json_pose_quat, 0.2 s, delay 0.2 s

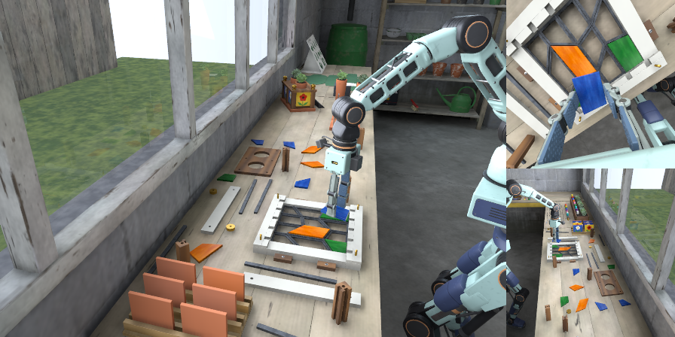R 402 392 126, 0 0 -100, 1 -100 0, 51. Base. Camera -4 1308 708, 55 -71 -43, -79 -62 1
{"arm": {"position": [0.402, 0.392, 0.126], "rotation": [0.002, 1.000, 0.003, 0.002], "gripper": 0.051}, "base": [0.000, 0.000, 0.000]}

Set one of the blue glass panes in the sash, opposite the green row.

{"arm": {"position": [0.402, 0.392, 0.117], "rotation": [-0.002, 1.000, 0.002, 0.003], "gripper": 0.046}}
